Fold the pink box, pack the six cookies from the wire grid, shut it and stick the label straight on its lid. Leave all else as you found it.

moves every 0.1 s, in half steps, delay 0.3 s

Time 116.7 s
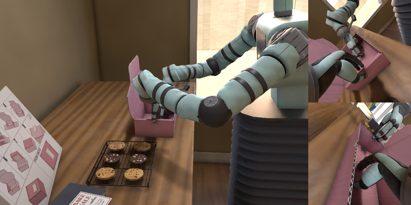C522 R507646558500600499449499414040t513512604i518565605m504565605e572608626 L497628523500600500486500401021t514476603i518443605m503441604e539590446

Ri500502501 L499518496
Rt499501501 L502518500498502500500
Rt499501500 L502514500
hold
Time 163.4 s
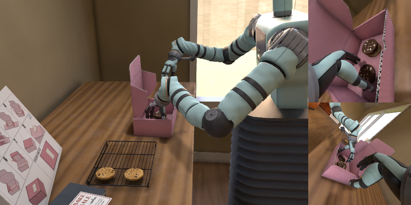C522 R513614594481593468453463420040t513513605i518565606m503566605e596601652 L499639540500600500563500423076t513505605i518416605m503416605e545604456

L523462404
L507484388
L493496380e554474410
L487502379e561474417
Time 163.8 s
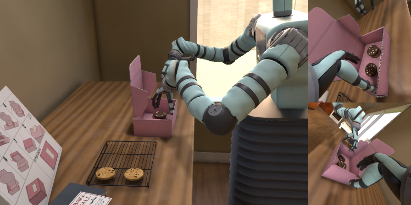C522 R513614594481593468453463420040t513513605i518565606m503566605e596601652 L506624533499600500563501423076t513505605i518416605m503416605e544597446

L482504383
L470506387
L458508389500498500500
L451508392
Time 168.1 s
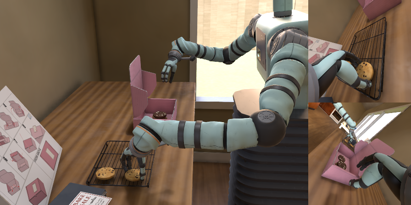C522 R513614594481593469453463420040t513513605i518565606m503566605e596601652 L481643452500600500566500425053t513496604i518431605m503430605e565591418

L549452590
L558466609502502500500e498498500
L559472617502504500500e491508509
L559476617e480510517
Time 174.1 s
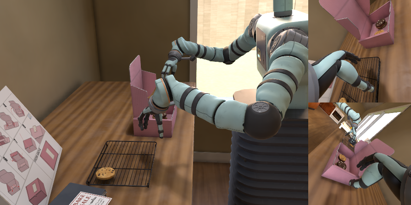C522 R514614594481593469453463420040t513513605i518565606m503566605e596601652 L493625484500600501564501423077t513505604i518416605m503416605e562585417

L402504421498498502500
L418520433
L448550457
L473550478
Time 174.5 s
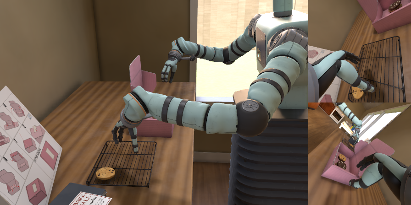C522 R513614594481593469453463420040t513513605i518565606m503566605e596601652 L475627467501600501565500424077t513505604i518416605m503416605e554585423

L491524493
hold
hold
hold
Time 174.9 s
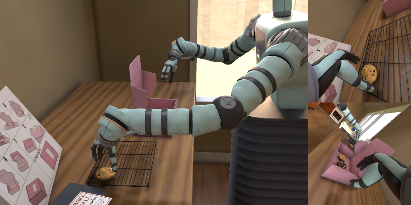C522 R513614594481593469453463420040t513513605i518565606m503566605e596601652 L459635454501600501566501424077t513505604i518416605m503416605e544586434

hold
hold
L503498504
hold
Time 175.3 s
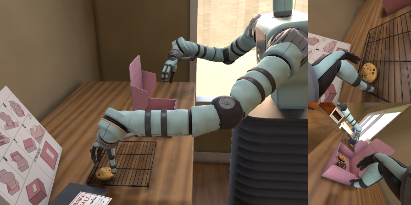C522 R513614594481593469453463420040t513513605i518565606m503566605e596601652 L458636454500600500566500425077t513505604i518416605m503416605e544587434

hold
hold
L504514499t500494500i500505500m500505500
L504530497
L504526499t500495500i500505500m500505500
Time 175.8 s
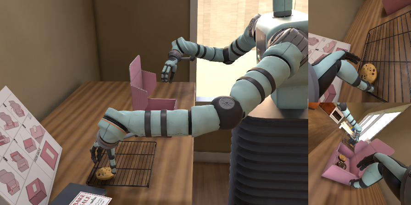C522 R513614594481593469453463420040t513513605i518565606m503566605e596601652 L458636454500600500566500425077t513505604i518416605m503416605e544587434

L502514500t500495500i500505500m500505500
L502504500t499494500i500505500m500505500
Li500505500m500505500
L504498501t500495500i500505500m500505500
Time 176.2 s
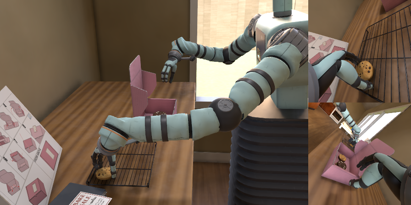C522 R513614594481593469453463420040t513513605i518565606m503566605e596601652 L458642454500600500566500425065t513500604i518422605m503421605e544589436

Lt500495500i500505500m500505500
Lt501500500i499500500m500502500
Lt500495500i500503500
Lt500489500i500506500m500502500
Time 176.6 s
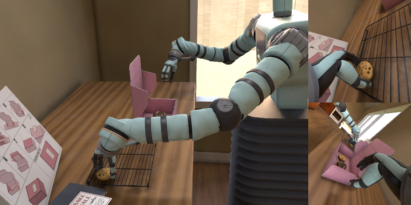C522 R513614594481593469453463420040t513513605i518565606m503566605e596601652 L459643454500600500566500425055t513495604i518427605m503427605e544589436

Lt500484500i500509500m500504500
Lt500485499
Li499510500m500506500
L502490502t501486499m500506499
L505460505
L512432514
L534432544
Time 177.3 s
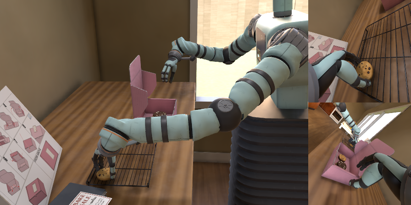C522 R513614594481593469453463420040t513513605i518565606m503566605e596601652 L459643454500600500566500425053t512493605i518428605m503427606e544589436

L557446577
L575464591502502500500
L586474593
L591482590
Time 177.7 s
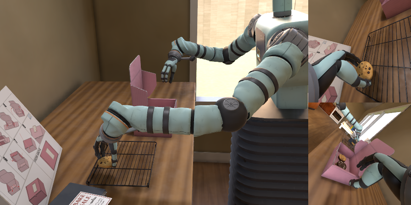C522 R513614594481593469453463420040t513513605i518565606m503566605e596601652 L462632459500600500566500425053t513493605i518428606m503428605e548587430

L595484586502504498500
L596484584
L596486584
L589486591502502500500
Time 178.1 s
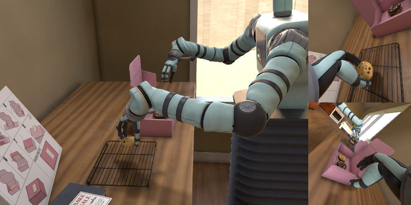C522 R513614594481593469453463420040t513513605i518565606m503566605e596601652 L479626478499600500565500424053t513493605i518428606m503428605e556586422

L576488600
L552490612502502498500e458534558
L527492621t499485498
L515494625
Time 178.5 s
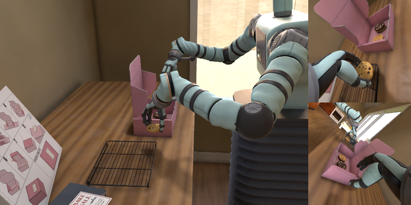C522 R514614594481593469453463420040t513513605i518565606m503566605e596601652 L499623497499600500564501423053t513493605i518428606m503428605e558587421

L509498622
L486516601
L464538576
L462552544t502486499
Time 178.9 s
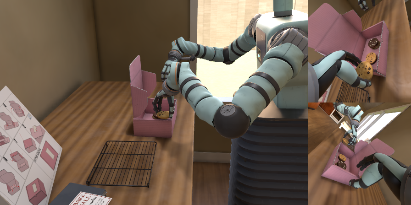C522 R513614594481593469453463420040t513513605i518565606m503566605e596601652 L507623523500600500564500423053t512493604i518428606m503428605e547594437

L470556518
L484554504
L494548497
L499530494
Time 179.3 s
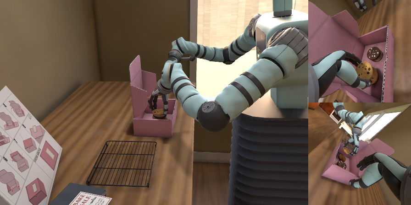C522 R513614594481593469453463420040t513513605i518565606m503566605e596601652 L501630540501600500564499423053t511493604i518428606m503428605e541599454

hold
hold
hold
hold
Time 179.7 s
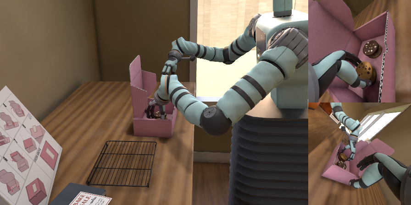C522 R513614594481593469453463420040t513513605i518565606m503566605e596601652 L499640541500600500563500423053t512493604i518428606m503428605e543603456

hold
L499496496
hold
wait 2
Rt500495500i500505500m500505500 Lt500493500i500505500m500502500
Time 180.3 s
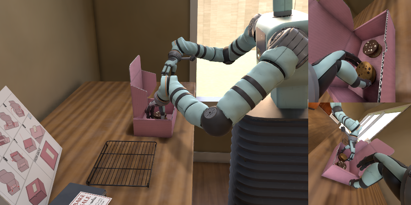C522 R513614594481593469453463420040t513513605i518565606m503566605e596601652 L499640541500600500564500423053t512493604i518428606m503428605e544603456

Rt500489500i500511500m500510500 Lt501500500i500501500m500501500
Rt500487500i500512500m500512500 Lt500501500i500499500m500499500
Rt500491500 Lt500501500i500498500m500498500
Lt500501500i500497500m500497500
Lt500502500i500497500m500497500
Lt500505500i500495500m500495500
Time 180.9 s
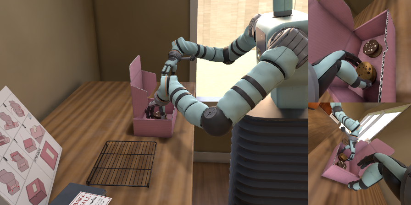C522 R513614594481593469453463420057t513505605i518575606m503575606e596601652 L499640541500600500564500423055t512495604i518428606m503428605e544603455

Lt500504500i500497500
hold
hold
Li500499500
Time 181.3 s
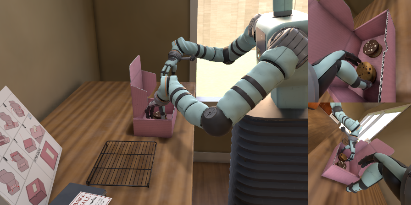C522 R513614594481593469453463420065t513500605i518578606m503579605e596601652 L499640541500600500564500423061t512497604i518424606m503424605e544603455

hold
L502478498
L504442497
L507412495500504502500
L513396492499512504500
L518386487497518505500e470446486
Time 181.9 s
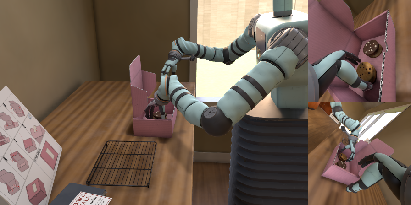C522 R513614594481593469453463420065t513500605i518578606m503579605e596601652 L499639541500600500564500423066t512500604i518421606m503421605e543602455

L522378485497524506500
L521378491497526506500
L514380500499526506500
L508386511499526506500
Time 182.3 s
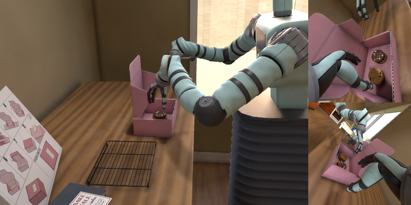C522 R513614594481593468453463420065t513500605i518578606m503579605e596601652 L501618539497600500557501418066t512500604i518421606m503421605e537592452

L499392520497524506500
R508494485492506503500 L493396525497524506500
R519490459478516513500 L490400528499524506500e476442544
R518488437469524521500 L478408529499528508500e479454553
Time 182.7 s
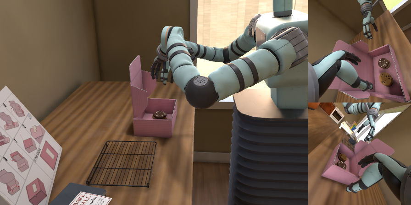C522 R513614594481593469453463420065t513500605i518578606m503579605e596601652 L504592539491600499540503409066t512500604i518421606m503421605e530576451

R508486426467526521500 L456422532497534510500
R495486420467524521500 L431450530498536512500
R480486416467524521500e512578395 L414486524498532512500
R468488416470524518500e502570381 L405516517497528510500
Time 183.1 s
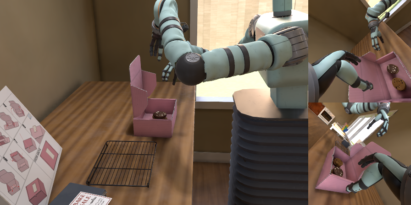C522 R515613588472588461449452428066t513500605i518578606m503579605e603609647 L501573545486599499525502403066t512500604i518421606m503421605e525563461

R462488414472522518500e495554378 L407534513499524510500
R469490434480516515500e493532404 L432532507499516508500
R487494467e496514454 L472516500
Re498504488 L496502499
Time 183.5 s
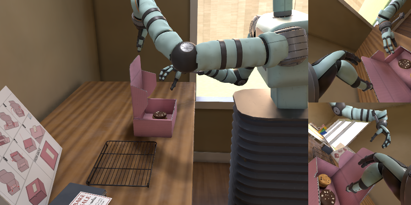C522 R510609568449568447447427456066t513500605i518578606m503579605e606625626 L482567552479598502496501400066t512500604i518421606m503421605e523559475

hold
L502498500500500502500
hold
hold
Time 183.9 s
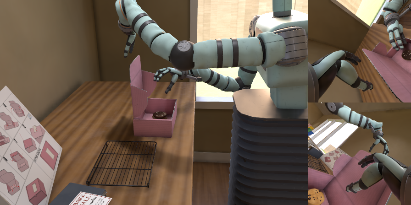C522 R506608559441560445449420467066t513500605i518578606m503579605e605630613 L473571553476597503489500401066t512500604i518421606m503421605e523559481

hold
hold
L506496499
R504496497
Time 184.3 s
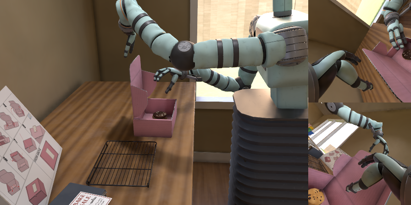C522 R506608559442560445449420467066t513500605i518578606m503579605e605629613 L473571553476597503488500401066t512500604i518421606m503421605e523559481

hold
L502498498
hold
R498496498 L502502498500500498500
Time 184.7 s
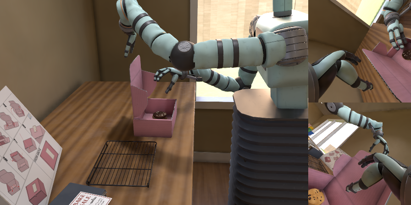C522 R506608559442560445449420467066t513500605i518578606m503579605e605630613 L473571553475597503488500401066t512500604i518421606m503421605e523559481

R477494491 L503522495499500494500
R455490482498500500500 L507542493498500488500
R444488477 L519540491498500486500
R446488477 L535524491498500484500
R470492486 L555508490497502476500
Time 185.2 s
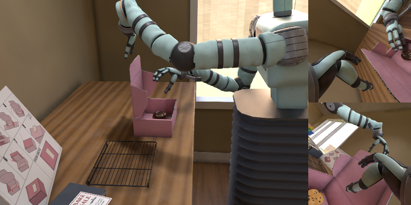C522 R504608558442560445450420467066t513500605i518578606m503579605e603629613 L473573553478597503489500401066t512500604i518421606m503421605e523561481

L569500488496502472500
R504500499 L575504490497500480500
R502510500e501502494 L573512490
R498520500 L567526489i501500499
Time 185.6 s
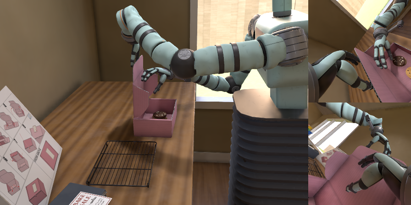C522 R493606554442560445449420467066t513500605i518578606m503579605e593627610 L480580551491600501488500401066t512500604i518421606m503421605e523565478

R494528501 L559540490t503500501
R492534501 L544550494
R494536501m497503500 L530554496i503501500
R496536503 L514552498t503499500i503501501
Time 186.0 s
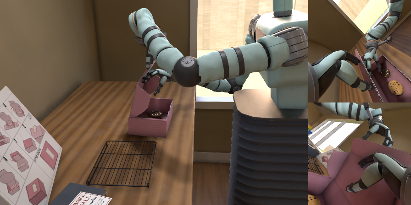C522 R493608554441559445450420467065t513500605i518578606m505577606e594627610 L494582549499600500489500401066t510500604i515421605m503421605e525570470

R496536503m498503500 L502546500t504499500i501501501
R496532501m500500499 L492538501t501499499
R498528500 L486532502t499500500i499500500m501500500
R500518500m501499500 L490520501
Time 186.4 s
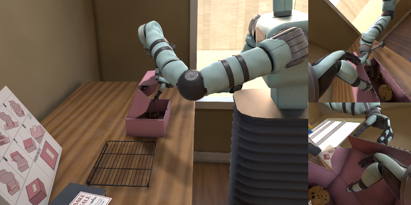C522 R492617555441559445450420468066t513500605i518578606m503579606e594627612 L502594547499600500488500401067t512500605i518421605m503421605e527579465

R506506501 L496504499502500500500
R537494507504494497500 L502476488518496500500m500500501e512520484
R572484512507490495500e546504528 L505448477534494499500
R587478516509488495500e553502535 L498438468540492500500m499501501
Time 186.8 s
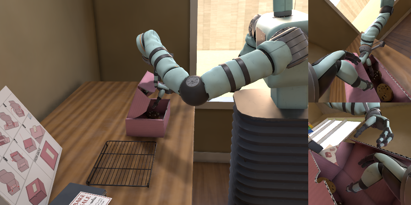C522 R491623555441559445450420468066t513500605i518578606m503579605e594627613 L500601548500600500488500401066t513500605i518422605m504422605e529582466

R584476523509484495500e545492550 L487440463544492500500
R565472544508474497500e520468584 L474452457546494498500
R543468565504466499500e498450601 L461468453546494498500
R523464580502462502500e484446587 L450488448544492498500
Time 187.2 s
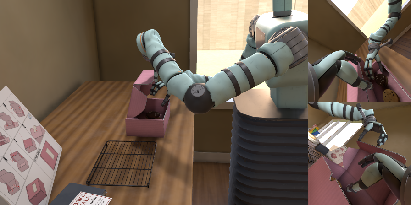C522 R504622557446564444449423461066t513500605i518578606m503579605e604628618 L500592544500598521492521403066t513500605i518421605m504421606e532587460

R512460585503460504500e476452562 L446504443542492500500
R506454584503458506500 L445512441544492500500
R499450581501460506500 L447516441544492500500
R483440567497474506500 L446518443542492500500
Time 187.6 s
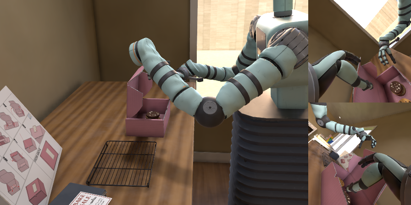C522 R514616570460567437459426447066t513500605i518578606m503579605e606619637 L492585535500585553497553415066t513500605i518421605m503422606e539596455

R466434549493490505500 L448516449538492499500
R454434535490498503500 L469508468524494499500
R447438524490502503500 L490502489510498501500
R439446510491502505500
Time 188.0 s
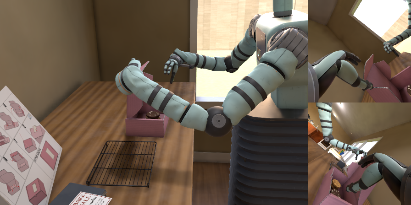C522 R514606587474566429477425438066t513500605i518578606m503579605e598609645 L480588524497563577501577437066t513500605i518421605m503422606e544604457

R429458500491502505500
R422472489490504503500 L502496498
R423484480492504503500e428492443
R453492482496504503500
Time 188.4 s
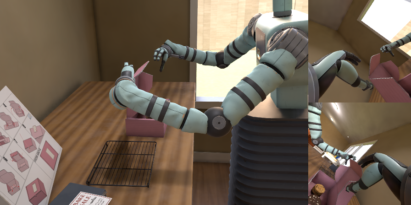C522 R502593592473559424480420444066t513500605i518578606m503579605e586604645 L476589520496554584503584446066t513500605i518421605m503422606e544605459

R487496492
hold
hold
hold
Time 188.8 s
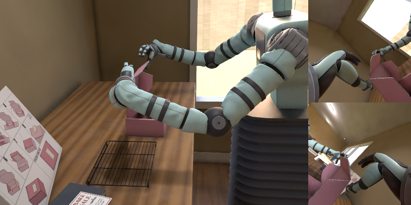C522 R487589589471554421481416449066t513500605i518578606m503579605e572601636 L476589520496554584503584446066t513500605i518421605m503422606e544605458

R502498498500500500500
L500498500
L500496500
hold
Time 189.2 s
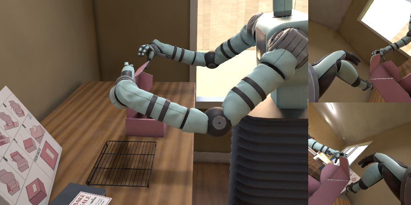C522 R487589590470554422480416449066t513500605i518578606m503579605e572601636 L476589520495554584503584446066t513500605i518421605m503422606e544605458

hold
hold
R496514486 L502516512
R492532473 L502534526498500500500
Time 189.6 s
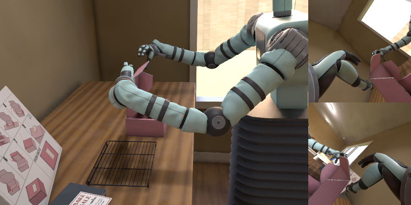C522 R487589589470554422480416449066t513500605i518578606m503579605e572602636 L476589520496554584503584446066t513500605i518421605m503422606e544605459

R497532466 L506534531
R503526463 L512528531
R511520462 L520520530
R517514463 L526514529500502500500
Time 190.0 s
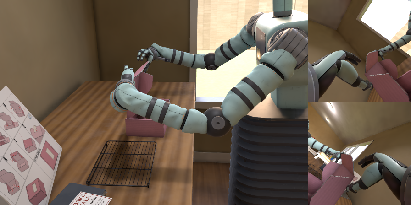C522 R486593586470554422480416449066t513500605i518578606m503579605e572603633 L476593523496554584503584446066t513500605i518421605m503422606e544606461

R520510471500494500500 L529510520500508500500
R523510479500484500500 L528510512500516500500
R524510487500478500500 L527510504500522500500
R525510492500474502500 L526510498500526500500
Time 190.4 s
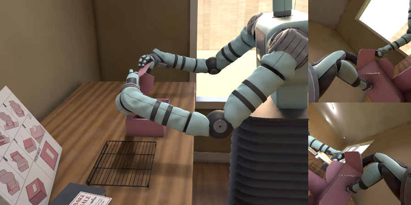C522 R488598578471555422481416449066t513500605i518578606m503579605e573607630 L480598530497555584502584445066t513500605i518421605m503422606e547610464

R530514496500474500500 L529514494500526500500m500500499
R534516495500476500500e492504483 L533518493500522500500
R535518493500480500500e497514476 L536518495500518500500
R535520493502486500500i500499500e505516481 L536520495498514500500t501500499
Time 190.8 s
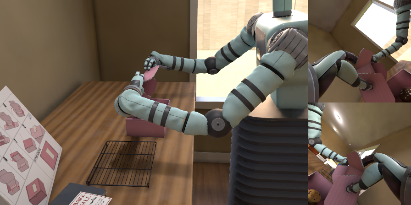C522 R493601575484554418490416447066t512500605i518579605m503579605e572607628 L486601531511555583493584446066t512500605i518421605m503422606e546609464

R538518497518496498500e521512505 L537516491482506504500
R540512498534506497500t500504500i500497500m500499500 L539512489467496507500i500502500
R540506500546516496500t500507501i500495501m500497500 L539508487455484508500
R538500499552520493500 L535504487453478509500t500500501
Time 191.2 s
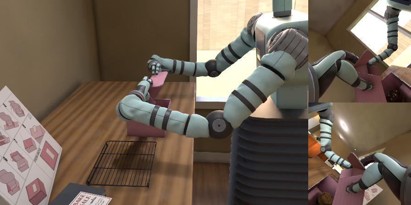C522 R501606574494556417496417444067t513500605i518580605m503579605e572610625 L493606529520557580486582445066t513500604i518420605m503422605e547610463

R524480497551514491500t500497500i500501500m501500500 L523500493471486506500
R507460491549504491500t500495499m500501500
R496454486549500491500 Lm501500501
R490456483547500491500 Li500500501m501501501
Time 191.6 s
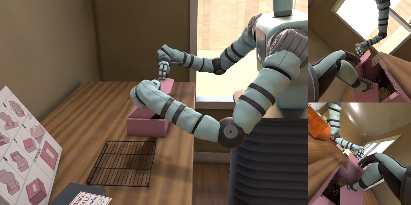C522 R508608575489582443485442420058t513506605i518576606m503577605e581610634 L501609526507580559490560421066t513500604i517422605m503421605e553611453

R475462477543502492500 L502498500500500500500
R455470470537502493500 L502498500
R437484464529504494500e423444440
R426500462524504495500e431460425 Li500500499
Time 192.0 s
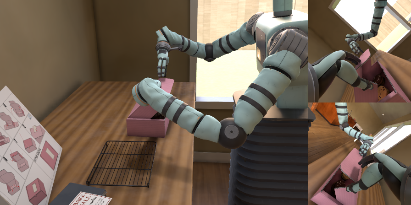C522 R507600573495597477481476405066t513500604i518579605m503578605e570593641 L501609526507581559490559420067t513500605i518421605m504420605e554611451

R424524462516504498500 Lm499502500
R428546463 Lm499503500
R433562465
R439570468
